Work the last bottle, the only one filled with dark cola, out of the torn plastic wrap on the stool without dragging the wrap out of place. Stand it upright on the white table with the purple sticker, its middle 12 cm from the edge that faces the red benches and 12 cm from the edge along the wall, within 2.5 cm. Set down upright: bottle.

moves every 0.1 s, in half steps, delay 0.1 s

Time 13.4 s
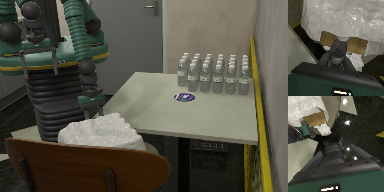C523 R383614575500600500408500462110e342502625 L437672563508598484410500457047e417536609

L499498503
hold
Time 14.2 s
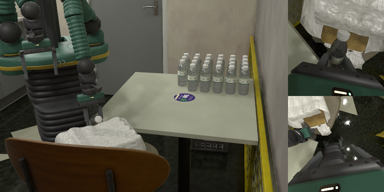C523 R383614575500600500408500462110e342502625 L437672564508598484410500457047e417535609

hold
hold
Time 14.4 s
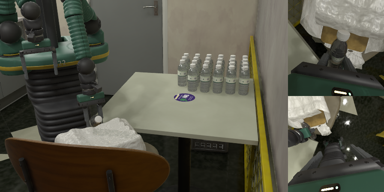C523 R383614575500600500408500462110e342502625 L437672564508598484410500457047e417535609

hold
hold
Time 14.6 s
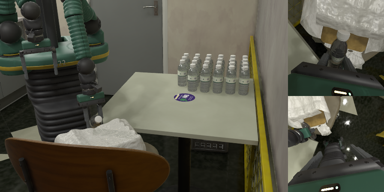C523 R383614575500600500408500462110e342502625 L437672564508598484410500457047e417535609

hold
hold
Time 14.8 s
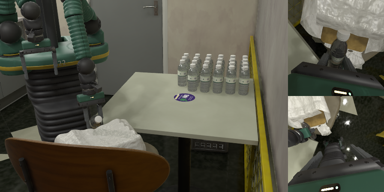C523 R383614575500600500408500462110e342502625 L437672564508598484410500457047e417535609

hold
hold
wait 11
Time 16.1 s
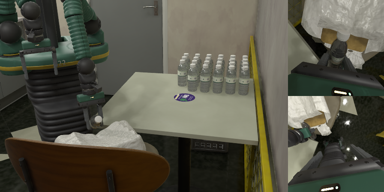C523 R383614575500600500408500462110e342502625 L437672564508598484410500457047e417535609

hold
hold
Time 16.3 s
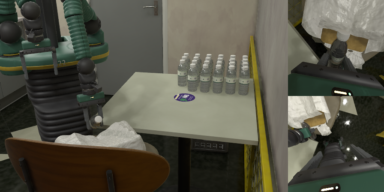C523 R383614575500600500408500462110e342502625 L437672564508598484410500457047e417535609

hold
hold
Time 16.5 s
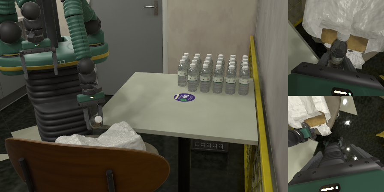C523 R383614575500600500408500462110e342502625 L437672564508598484410500457047e417535609

hold
hold
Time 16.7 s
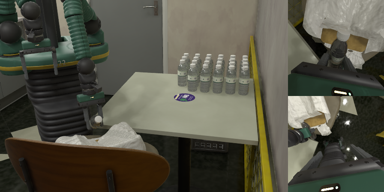C523 R383614575500600500408500462110e342502625 L437672564508598484410500457047e417535609

hold
hold
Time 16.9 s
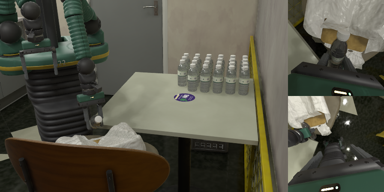C523 R383614575500600500408500462110e342502625 L437672564508598484410500457047e417535609

hold
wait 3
L507480517
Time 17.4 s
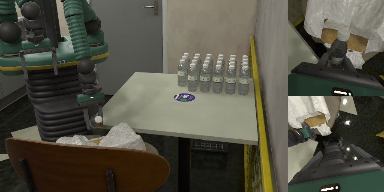C523 R383614575500600500408500462110e342502625 L437672564508598484410500457047e417535609

L518462531
L532446545499500498500
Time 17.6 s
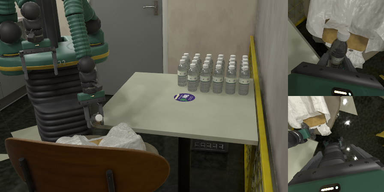C523 R383615575500600500408500462110e342502625 L438669567508598484410500457047e419532612

L547438554497498497500
L569436553492492491500
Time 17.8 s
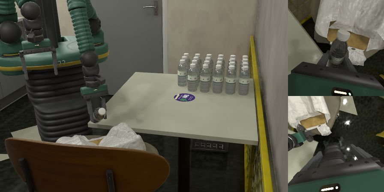C523 R383614575500600500408500462110e342502625 L443662573509598482410500457047e422525617

L586440548485488485500
L599450538481486482500
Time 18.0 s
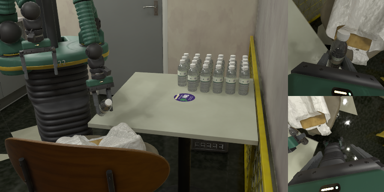C523 R383614575500600500408500462110e342502625 L452656577515596477412503453047e426520623

L610462527481486482500
L617476515481486482500
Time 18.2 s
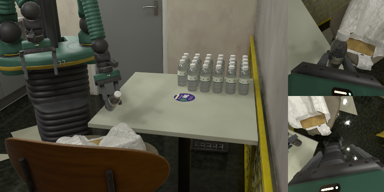C523 R383614575500600500408500462110e342502624 L460653580520594473414504450047e429518625

L620486505481486482500
L618494497481486482500
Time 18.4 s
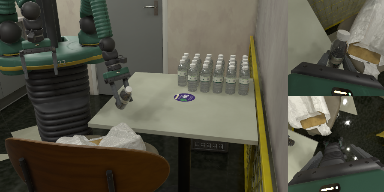C523 R383614575500600500408500462110e342502625 L473651581528590468417506445047e436517628

L617496493479486483500
L616498491479486483500
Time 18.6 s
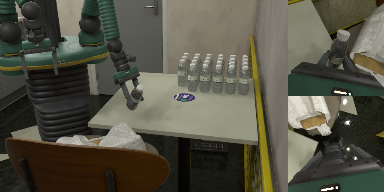C523 R384614575500600500408500462110e342502625 L486651580535586464420507440047e444519629

L618500490479486483500
L618500490480486480500
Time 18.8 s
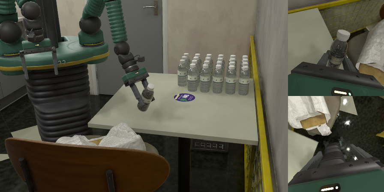C523 R384614575500600500408500462110e342502625 L499652579542581459424508436047e452522629

L618498490480486480500
L618498490480486480500
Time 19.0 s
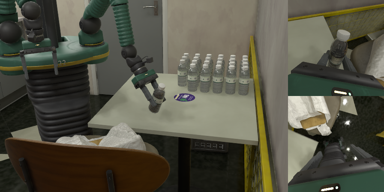C523 R384614575500600500408500462110e342502625 L515652578552573456429508430047e461529628

L616498491479486483500
L616496491479486483500
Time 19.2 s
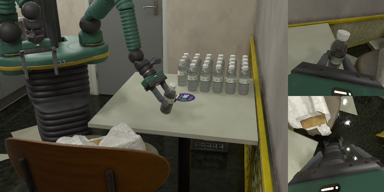C523 R384614575500600500408500462110e342502625 L528653577559566453433507426047e467534628

L617496493480486480500
L617496493480486480500e552566504
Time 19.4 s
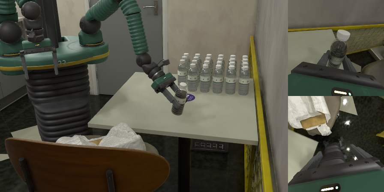C523 R384614575500600500408500462110e342502625 L540653576565559452437506422047e473540628

L614496492479486483500
L614496492479486483500
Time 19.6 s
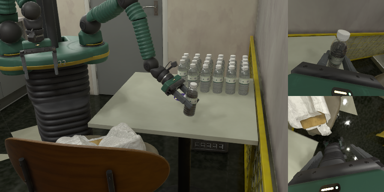C523 R384614575500600500408500462110e342501625 L553653575571551452442504419047e478547629

L614498492481488482500
L612502493486490487500
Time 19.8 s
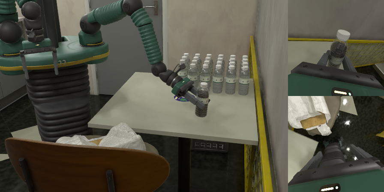C523 R384614575500600500408500462110e342501625 L563653574575545452445502416047e480551630

L608506493492494491500
L597514493496498495500
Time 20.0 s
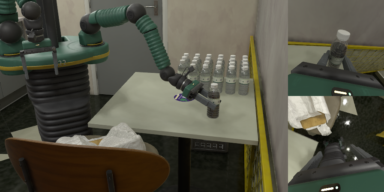C523 R384614575500600500408500462110e342501625 L578655573579539453449501414047e486564631

L582524493
L555530496
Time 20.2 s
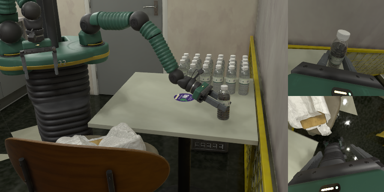C523 R384614575500600500408500462110e342501625 L588658573579538453449500414047e488574633

L527530497
L507524497
